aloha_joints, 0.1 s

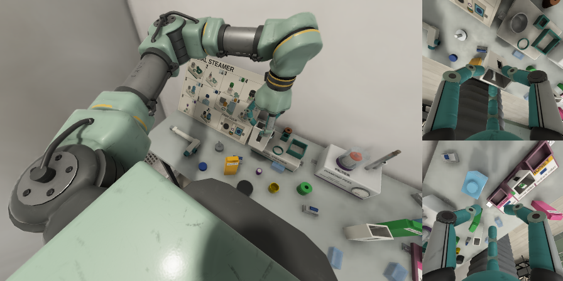R joints 101 68 -99 80 -123 112 -37, 484 -517 201, 0 0 -100, -98 -22 0, 48, tips 0 -32 147, 28 16 147, -28 16 147. L joints 96 29 -84 111 -123 119 13, 442 102 236, 0 0 -100, 87 -49 0, 36, tips 0 27 145, 22 -12 145, -22 -12 146. Torso joints 426. Base. Camera 86 47 601, 48 34 -81, 58 -82 0
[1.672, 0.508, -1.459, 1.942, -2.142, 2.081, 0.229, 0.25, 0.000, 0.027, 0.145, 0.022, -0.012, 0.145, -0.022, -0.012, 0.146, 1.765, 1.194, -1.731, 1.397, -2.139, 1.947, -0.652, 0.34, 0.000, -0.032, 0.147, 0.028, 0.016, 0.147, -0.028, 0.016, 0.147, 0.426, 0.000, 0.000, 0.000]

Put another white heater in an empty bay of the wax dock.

[1.674, 0.504, -1.459, 1.940, -2.142, 2.082, 0.230, 0.15, 0.000, 0.019, 0.143, 0.013, -0.006, 0.141, -0.012, -0.005, 0.141, 1.763, 1.195, -1.731, 1.393, -2.137, 1.945, -0.656, 0.34, 0.000, -0.032, 0.147, 0.028, 0.016, 0.147, -0.028, 0.016, 0.147, 0.426, -0.002, -0.024, 0.000]
